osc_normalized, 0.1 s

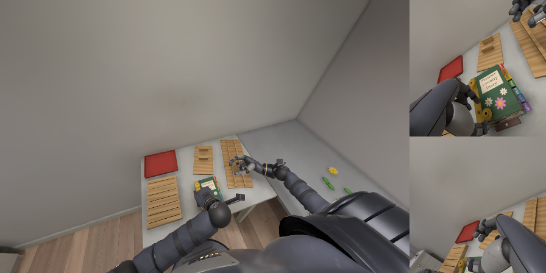R 407 -273 163, 0 98 -17, 100 0 0, 38, tips 15 20 124, 24 73 125, 7 73 125, -10 40 66, -21 39 60. L 321 -105 95, 0 0 -100, -99 -14 0, 23, tips 15 -20 125, 15 -73 126, 6 -44 75, -10 -41 66, -21 -39 59. Base. Camera 125 -25 771, 64 -21 -74, -31 -95 0

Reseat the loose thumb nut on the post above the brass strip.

[0.000, 0.000, 0.000, 0.000, 0.000, 0.000, 0.20, 0.000, 0.000, 0.000, 0.000, 0.000, 0.000, 0.000, 0.000, 0.000, 0.000, 0.000, 0.000, 0.000, 0.000, 0.000, 0.001, 0.000, -0.019, 0.002, -0.016, 0.000, 0.53, 0.000, 0.000, 0.000, 0.000, 0.000, 0.000, 0.000, 0.000, 0.000, 0.000, 0.000, 0.000, 0.000, 0.000, 0.000, 0.000, 0.000, 0.000]
